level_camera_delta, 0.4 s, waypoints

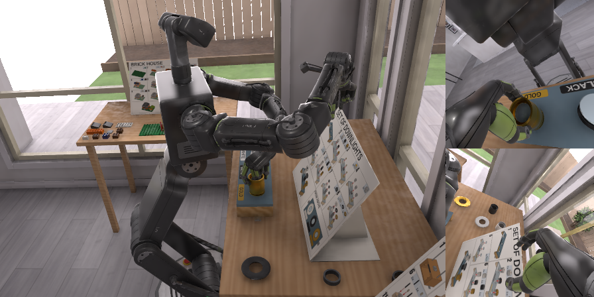R 330 575 1131, -1 100 -1, 47 1 88, 65, tips 15 7 124, 24 87 125, 6 87 126, -10 40 66, -22 39 59. L 55 811 1099, 0 100 1, 94 -1 33, 51, tips 14 -13 124, 24 -79 126, 6 -79 125, -10 -42 56, -22 -42 51. Base. Camera 1752, -4 52 85, 100 8 0

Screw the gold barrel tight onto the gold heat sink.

R499500500500500500501t500500500i500500500m500500500l500500500 L498499500500537501507t499504500i500495500m500495500r500501500l500500501 B500500500
